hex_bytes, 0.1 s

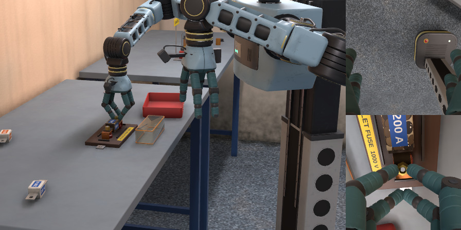R -175 561 1799, 0 100 0, -95 0 31, 8, tips 18 -13 130, 19 11 130, -19 6 128, -19 -6 128. L 57 359 1233, 0 100 0, -24 0 97, 112, tips 19 66 131, 19 -66 131, -19 -66 131, -19 66 131. Base. Camera 1466, 0 30 95, 100 0 0

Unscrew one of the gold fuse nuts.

80A82F7FF7FD803535FFF800800800800800800800800800800800800800800800800800800000800800800800800800800800800800800800800800800
